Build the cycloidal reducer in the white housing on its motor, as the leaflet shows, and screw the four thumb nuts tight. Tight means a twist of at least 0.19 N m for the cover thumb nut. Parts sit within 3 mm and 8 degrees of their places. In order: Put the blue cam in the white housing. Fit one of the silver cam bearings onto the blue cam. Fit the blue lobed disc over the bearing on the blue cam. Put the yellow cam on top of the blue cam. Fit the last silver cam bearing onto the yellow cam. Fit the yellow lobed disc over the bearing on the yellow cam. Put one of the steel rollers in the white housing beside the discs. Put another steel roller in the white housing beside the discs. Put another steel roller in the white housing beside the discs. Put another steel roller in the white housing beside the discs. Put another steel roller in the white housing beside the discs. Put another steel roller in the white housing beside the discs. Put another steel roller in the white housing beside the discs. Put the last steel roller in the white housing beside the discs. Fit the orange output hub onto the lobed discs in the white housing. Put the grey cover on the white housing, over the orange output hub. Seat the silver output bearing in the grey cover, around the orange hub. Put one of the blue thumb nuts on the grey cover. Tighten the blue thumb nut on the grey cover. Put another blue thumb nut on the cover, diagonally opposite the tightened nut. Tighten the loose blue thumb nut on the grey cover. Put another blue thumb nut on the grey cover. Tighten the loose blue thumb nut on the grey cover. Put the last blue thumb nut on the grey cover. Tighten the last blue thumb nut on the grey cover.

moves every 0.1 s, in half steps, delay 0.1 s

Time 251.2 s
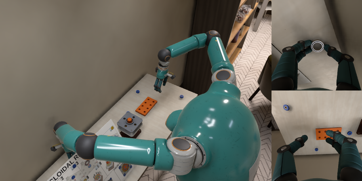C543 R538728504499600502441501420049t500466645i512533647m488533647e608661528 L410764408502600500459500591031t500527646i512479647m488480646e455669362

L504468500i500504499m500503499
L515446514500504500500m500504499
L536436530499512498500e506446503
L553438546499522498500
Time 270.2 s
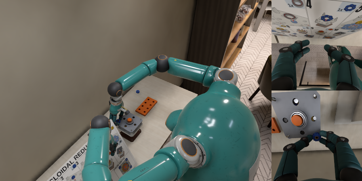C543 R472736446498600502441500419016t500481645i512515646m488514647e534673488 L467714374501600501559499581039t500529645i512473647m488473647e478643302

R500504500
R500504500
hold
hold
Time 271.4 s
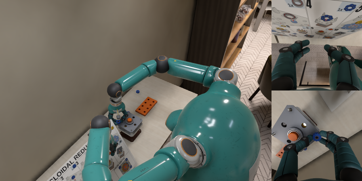C543 R472737446500600501400500496015t500482645i512515646m488514647e534674487 L467714374501600501559499581039t500529645i512473647m488473647e478643302

R500502500500604500500
R502500499500604500500
R502500499500602500500
R500502500500602500500e500498500
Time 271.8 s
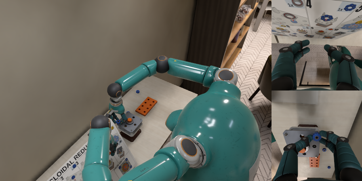C543 R472737446500600502426499567015t500482645i512515646m488514647e534674487 L467714374501600501559499581039t500529645i512473647m488473647e478643302

R500500500500604500500
R500500500500604500500
R500502500500602500500
R500500500500602500500e499496498
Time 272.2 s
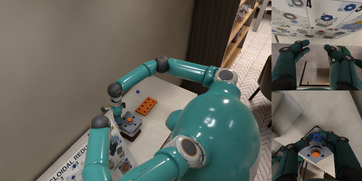C543 R472737446499600501485499599015t500482645i512515646m488514647e534674487 L467714374501600501559499581039t500529645i512473647m488473647e478643302

R500500500500604500500
R500500500500596500500
R500500500500560500500
R500500500500522500500
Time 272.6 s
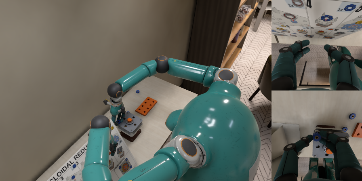C543 R472737446499600501556499583015t500482645i512515646m488514647e534674487 L467714374501600501559499581039t500529645i512473647m488473647e478643302

hold
hold
R500500500500498500500t500509497i500494498m500494498
R500500500500494500500t500503499i500498499m500498499
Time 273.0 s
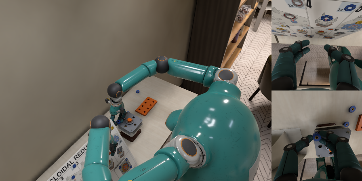C543 R472737446499600501564499577015t500482645i512515646m488514647e534674487 L467714374501600501559499581039t500529645i512473647m488473647e478643302

R500500500500482500500t500499500i500501500m500501500
R498500501500464500500t500498500i500502500m500502500
R498502501500432500500t500497500i500503500m500503500
R498502501500404500500t500496500i500504500m500504500e499494498
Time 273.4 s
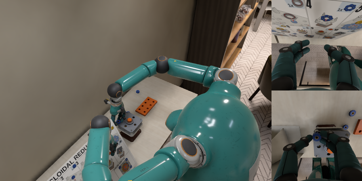C543 R472737446499600501552499585019t500480646i512517647m488515647e534674487 L467714374501600501559499581039t500529645i512473647m488473647e478643302

R500500500500394500500t500495500i500505500m500509500
R500498500500392500500t500498500m500507500
R500500500500390500500i500503500m500504500
R500500500500390500500e500496500
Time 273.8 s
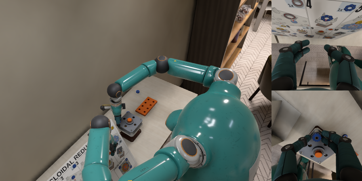C543 R472737446500600502479498598029t500475646i512521647m488522647e534674487 L467714374501600501559499581039t500529645i512473647m488473647e478643302

R500500500500392500500
R500500500500392500500
R501500502500390500500
R501500502500390500500e501496502
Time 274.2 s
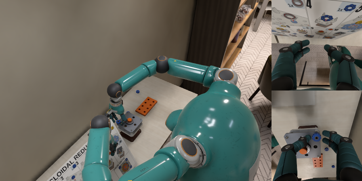C543 R472737446499600502409499542030t500476646i512523647m488523647e534674487 L467714374501600501559499581039t500529645i512473647m488473647e478643302

R500500500500390500500
R500500500500390500500
R500500500500392500500
R500500500500392500500e499496498
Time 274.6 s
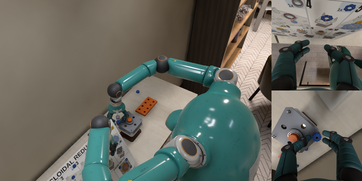C543 R472737446499600502408500462030t500476646i512523647m488523647e534674487 L467714374501600501559499581039t500529645i512473647m488473647e478643302

R500500500500390500500
R498500501500390500500
R500502500500392500500
R500500500500392500500e497496499
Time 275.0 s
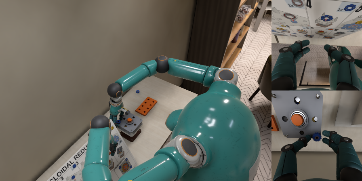C543 R472737446499600501465501406030t500476646i512523647m488523647e534674487 L467714374501600501559499581039t500529645i512473647m488473647e478643302

R500500500500390500500
R500500500500390500500
R500500500500392500500
R500500500500392500500e498494497
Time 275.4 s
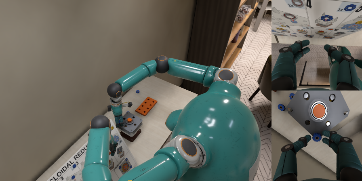C543 R472737446499600501545501411030t500476646i512523647m488523647e534674487 L467714374501600501559499581039t500529645i512473647m488473647e478643302

R499500498500390500500
R497498499500390500500
R500502500500390500500
R500500500500392500500e499496503
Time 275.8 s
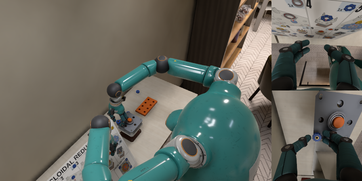C543 R472737446500600501596500472030t500476646i512523647m488523647e534674487 L467714374501600501559499581039t500529645i512473647m488473647e478643302

R502500499500392500500
R500500500500398500500
R500498500501436502500
R500500500500478500500
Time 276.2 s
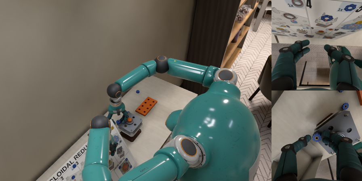C543 R472737446500600502589499545030t500476646i512523647m488523647e533673487 L467714374501600501559499581039t500529645i512473647m488473647e478643302

R500500500500496500500
hold
Rt500505500i500496500m500496500
R500500500498502501500i500495500m500495500
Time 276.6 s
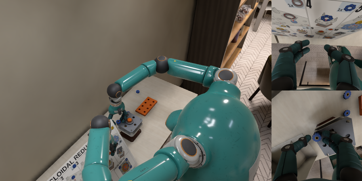C543 R472737446500600502587499549030t500476646i512523647m488523647e533674487 L467714374501600501559499581039t500529645i512473647m488473647e478643302

R500500500498504501500t500505500i500495500m500495500
R500500500500504500500t500505500i500495500m500495500
R500500500500506500500t500501500i500495500m500495500
R500500500500510500500i500495500m500495500
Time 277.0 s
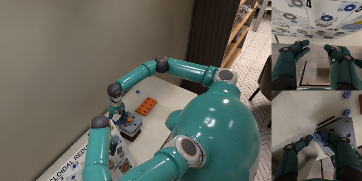C543 R472737446499600501588500547019t500481646i512517647m488517647e534674487 L467714374501600501559499581039t500529645i512473647m488473647e478643302

R500500500500518500500t500502499i500499499m500499499
R500500500500542500500t500507498i500497499m500497499
R500500500500568500500t500512496i500495498m500494497e501494497
R500500500500588500500i500494498m500493497
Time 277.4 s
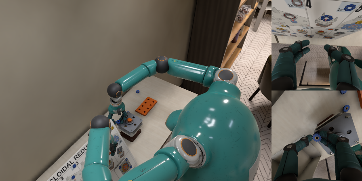C543 R472737446499600501597501524017t500481646i512516646m488516647e534673487 L467714374501600501559499581039t500529645i512473647m488473647e478643302

R500500500500600500500t500509497i500495498m500494498
R502500499499604498500t500508497
R502498499499604498500e498496501
R502500499500604500500t500509497i500495498m500493498
